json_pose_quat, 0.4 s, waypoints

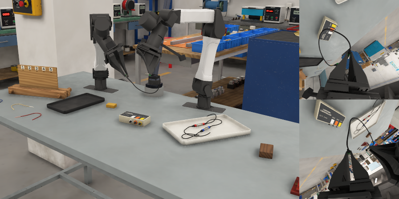R 403 78 210, 13 71 -69, -70 56 45, 9. L 375 185 223, 60 -14 -79, 76 41 50, 9. Camera 1588 839 564, -83 -45 -31, -48 88 1
{"right": {"position": [0.403, 0.078, 0.210], "rotation": [0.202, -0.327, 0.860, 0.337], "gripper": 0.009}, "left": {"position": [0.375, 0.185, 0.223], "rotation": [0.305, 0.530, 0.783, 0.114], "gripper": 0.009}}

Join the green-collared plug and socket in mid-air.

{"right": {"position": [0.342, 0.096, 0.199], "rotation": [0.157, -0.440, 0.792, 0.394], "gripper": 0.000}, "left": {"position": [0.308, 0.179, 0.206], "rotation": [0.313, 0.730, 0.593, 0.137], "gripper": 0.000}}
